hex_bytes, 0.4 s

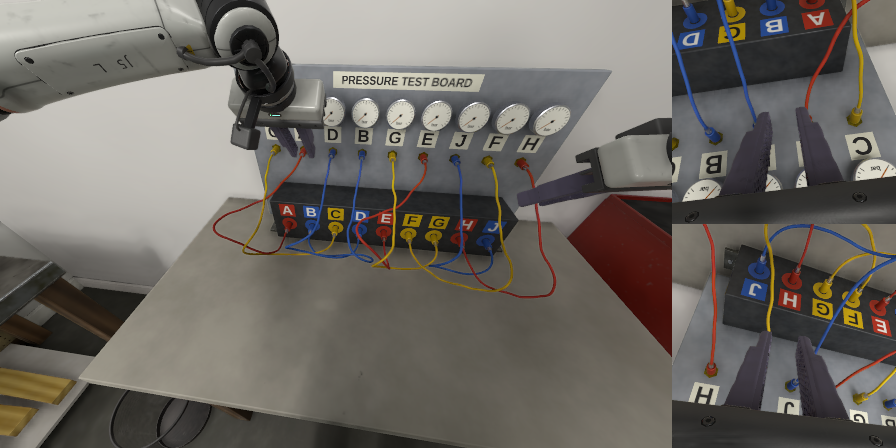R 342 222 313, -4 77 64, -100 0 -7, 26. L -70 197 448, 9 77 63, -99 0 13, 26. Base. Head -4 42. Camera 486, 0 67 74, 100 0 0

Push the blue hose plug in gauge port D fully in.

800800800800800800CB367D5F1A1C800800800CB7800800800800800
